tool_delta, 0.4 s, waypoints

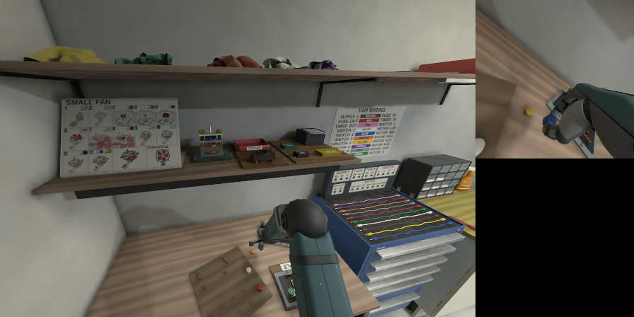R 124 774 616, 0 100 -1, -4 1 100, 9, tips 15 30 124, 15 64 125, 7 44 63. Base. Camera 872, 0 39 92, 100 0 0

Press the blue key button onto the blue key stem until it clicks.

R382597482499500520491t501513496i502487496m500500500 B500500500
